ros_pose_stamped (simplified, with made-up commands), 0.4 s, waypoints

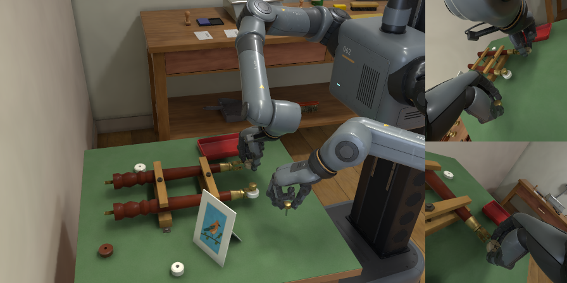R 459 32 750, 1 0 -100, 13 -99 0, 25, tips 17 22 124, 25 64 125, 6 63 125, -13 41 63. L 455 252 785, 0 0 -100, -80 61 0, 11, tips 17 -33 123, 25 -61 125, 6 -60 124, -14 -43 56. Base. Camera 844 870 1422, -26 -79 -55, -95 31 0
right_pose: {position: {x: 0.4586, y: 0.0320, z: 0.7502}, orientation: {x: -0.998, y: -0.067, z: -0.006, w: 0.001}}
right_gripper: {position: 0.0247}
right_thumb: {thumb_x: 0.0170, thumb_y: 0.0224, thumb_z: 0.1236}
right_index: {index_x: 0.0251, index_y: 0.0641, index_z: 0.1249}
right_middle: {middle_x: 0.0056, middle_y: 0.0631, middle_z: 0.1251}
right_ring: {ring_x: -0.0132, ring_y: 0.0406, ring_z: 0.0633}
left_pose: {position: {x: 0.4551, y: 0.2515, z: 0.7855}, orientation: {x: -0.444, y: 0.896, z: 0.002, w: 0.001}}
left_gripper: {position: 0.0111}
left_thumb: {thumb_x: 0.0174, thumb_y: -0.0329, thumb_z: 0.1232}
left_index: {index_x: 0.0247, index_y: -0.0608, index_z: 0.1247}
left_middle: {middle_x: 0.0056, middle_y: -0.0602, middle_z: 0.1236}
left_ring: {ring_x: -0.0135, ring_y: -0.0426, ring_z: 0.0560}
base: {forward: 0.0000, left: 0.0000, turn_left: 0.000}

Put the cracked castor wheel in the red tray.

right_pose: {position: {x: 0.4406, y: 0.0157, z: 0.7554}, orientation: {x: -0.990, y: -0.140, z: -0.003, w: 0.003}}
right_gripper: {position: 0.0097}
right_thumb: {thumb_x: 0.0180, thumb_y: 0.0369, thumb_z: 0.1203}
right_index: {index_x: 0.0240, index_y: 0.0571, index_z: 0.1229}
right_middle: {middle_x: 0.0056, middle_y: 0.0556, middle_z: 0.1223}
right_ring: {ring_x: -0.0132, ring_y: 0.0406, ring_z: 0.0593}
left_pose: {position: {x: 0.4549, y: 0.2517, z: 0.7858}, orientation: {x: -0.444, y: 0.896, z: 0.002, w: 0.001}}
left_gripper: {position: 0.0000}
left_thumb: {thumb_x: 0.0190, thumb_y: -0.0430, thumb_z: 0.1201}
left_index: {index_x: 0.0237, index_y: -0.0538, index_z: 0.1225}
left_middle: {middle_x: 0.0056, middle_y: -0.0563, middle_z: 0.1218}
left_ring: {ring_x: -0.0134, ring_y: -0.0423, ring_z: 0.0564}
